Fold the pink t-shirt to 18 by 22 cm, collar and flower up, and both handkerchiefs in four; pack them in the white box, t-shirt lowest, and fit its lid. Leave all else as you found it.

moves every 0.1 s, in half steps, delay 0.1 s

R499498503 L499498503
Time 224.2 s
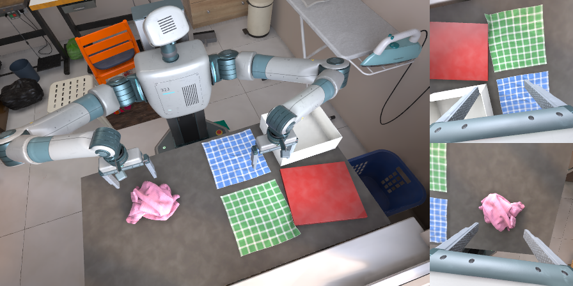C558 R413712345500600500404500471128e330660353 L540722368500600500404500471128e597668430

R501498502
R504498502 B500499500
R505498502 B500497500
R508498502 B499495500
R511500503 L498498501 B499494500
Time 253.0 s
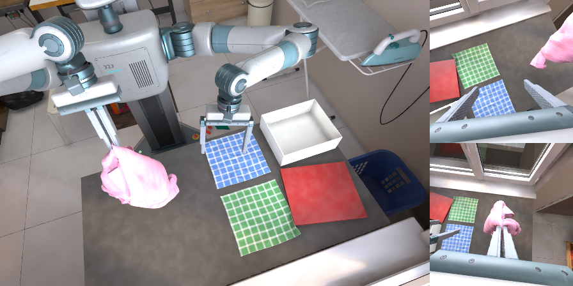C558 R429632332510594467404500471005e340587346 L495685358486594470401484497128e562637438

L485504497471522510500
L485502497471522510500
L485502497469522511500
L483502498469522511500
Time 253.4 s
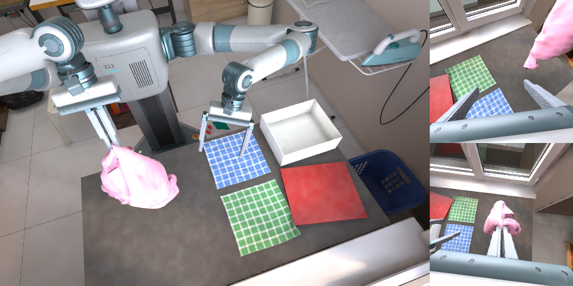C558 R429632332510594467404500471005e340587346 L492686357475586456403480514128e565642449

L486502499471522510500
L486502499471520510500
L486502499471520510500
L484502500471522510500
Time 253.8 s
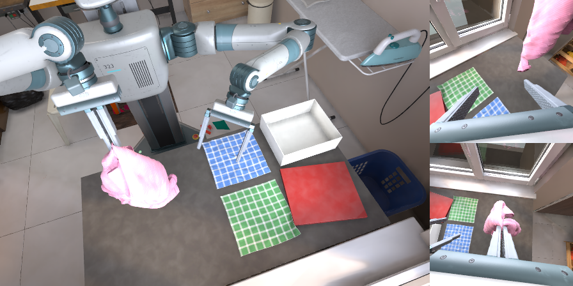C558 R429632332510594467404500471005e340587346 L490687357464576445407478531128e567647460

L482502501471522510500
L482502501471522510500
L482500501469522511500
L484500500469522511500
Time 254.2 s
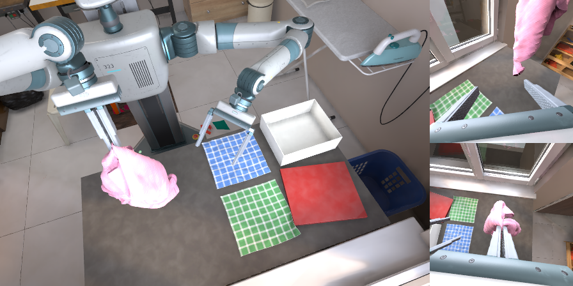C558 R429632332510594467404500471005e340587346 L488687357453564439413480545128e567650467

L485500502472522511500
L485500502472522511500
L485500502471520510500
L484500504471520510500
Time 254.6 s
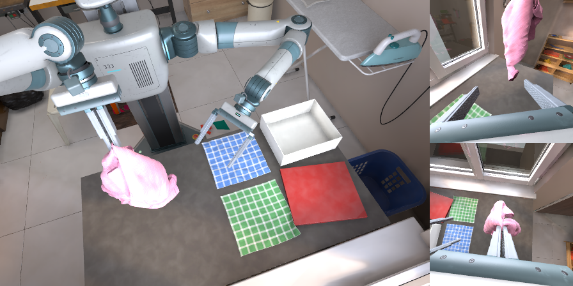C558 R429632332510594467404500471005e340587346 L485688357439547437423484562128e566654474

L484500504471520510500
L486500503471522510500
L486500503468522509500
L486500503468522509500
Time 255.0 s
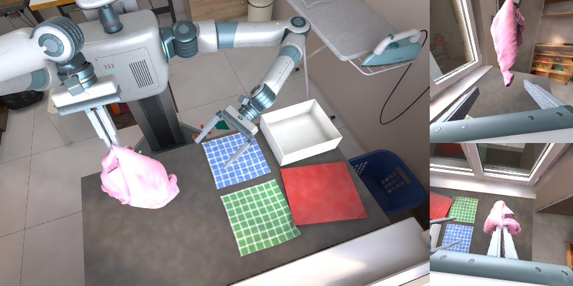C558 R429632332510594467404500471005e340587346 L483688357430534438432491572128e566656476

L485500506471520510500
L489498504481514506500
hold
L495496503496502500500
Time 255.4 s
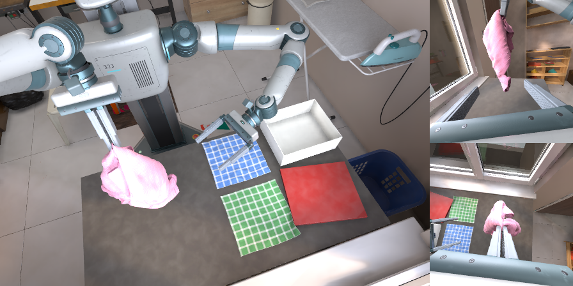C558 R429632332510594467404500471005e340587346 L481689358422521442440499580128e566661475

L497496502
hold
hold
hold
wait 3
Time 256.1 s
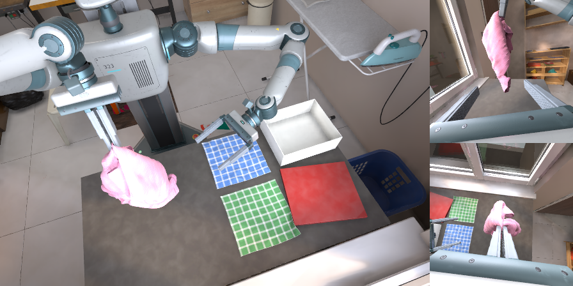C558 R429632332510594467404500471005e340587346 L481688358422521442440500580128e566661475

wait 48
R496498500498488504500
R494498501498476508500
R493498499497468511500e500506496
R493498499497466511500
R493498499495466512500
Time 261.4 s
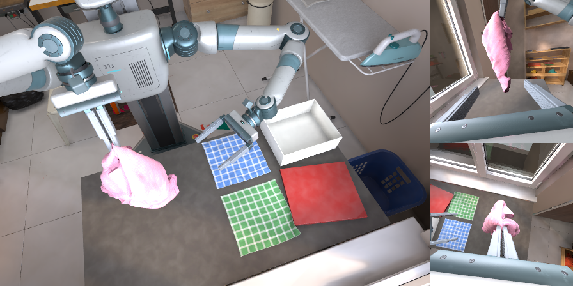C558 R429632332510594467409495458005e339587345 L481688358422521442440500580128e566661475

R492498502495466512500
R492498502495466512500
R494498501495464512500
R493498499495464512500
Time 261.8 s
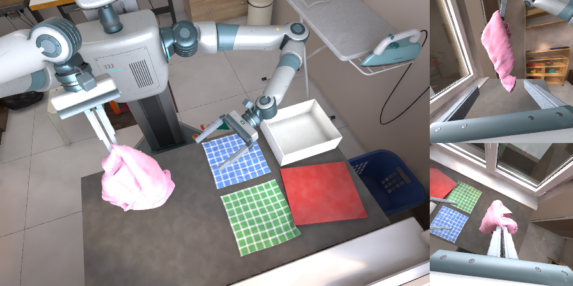C558 R428632332510594467421487440005e339589344 L481688358422521442440500580128e566661475

R493498499496464514500
R491498500498466513500
R494498501497466511500e500506496
R494498501495466512500
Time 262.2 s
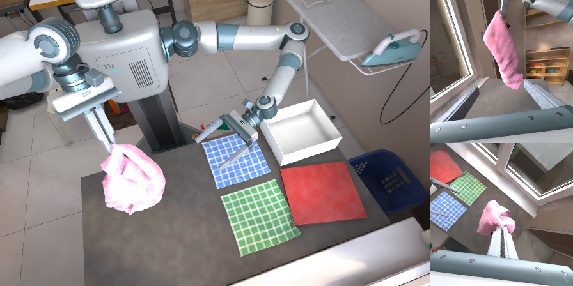C558 R427632331510594467435481426005e339590343 L481688358422521442440500580128e566661475

R492498502495464512500
R492498502495464512500
R491498500497464511500
R493498499498466513500
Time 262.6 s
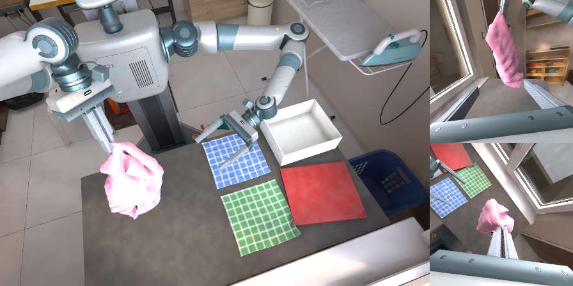C558 R426632331510594467457474413005e338592342 L481688358422521442440500580128e566661475

R493498499496466514500
R494498501495464512500
R494498501495464512500
R491498500495464512500
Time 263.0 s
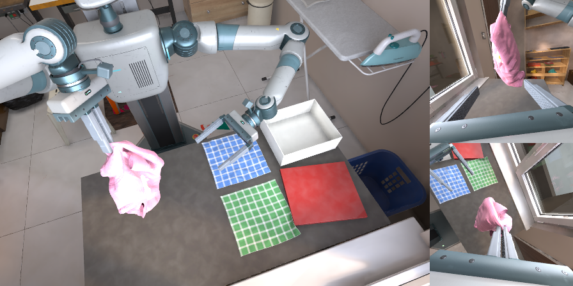C558 R426632331510594467479470407005e338593341 L481688358422521442440500580128e566661475

R491498500495466512500
R495498503497468511500e530560464
R495498503498478508500e548594447
R496502500500486504500e549592452
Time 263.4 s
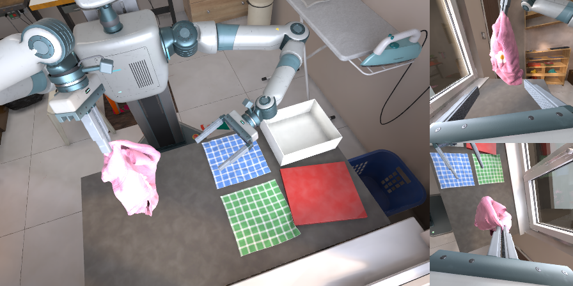C558 R425631331510594467501467406005e342602336 L481688358422521442440500580128e566661475

hold
hold
R496496505498500501500
hold
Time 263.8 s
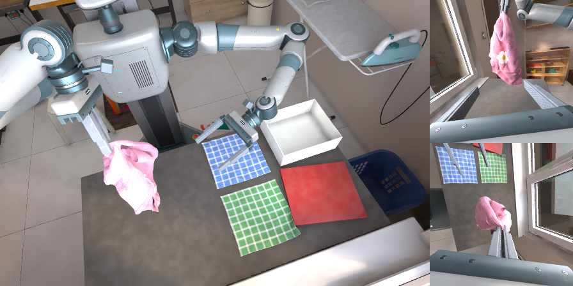C558 R425632331510594468505467406005e345608333 L481688358422521442440500580128e566661475

R497498502
hold
hold
hold
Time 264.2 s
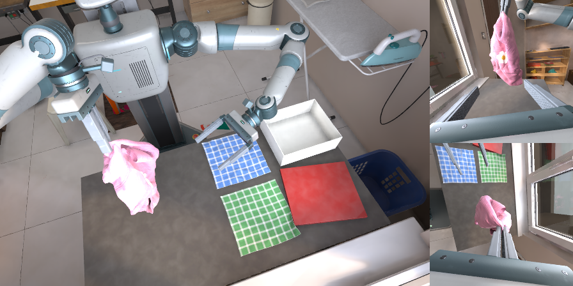C558 R424632331510594467505467406005e345607333 L481688358422521442440500580128e566661475

R497500502
hold
hold
R496498500
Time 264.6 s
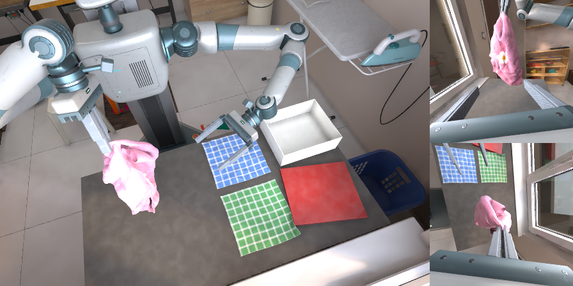C558 R424632331510594467505467406005e345607333 L481688358422521442440500580128e566661475

hold
hold
hold
hold
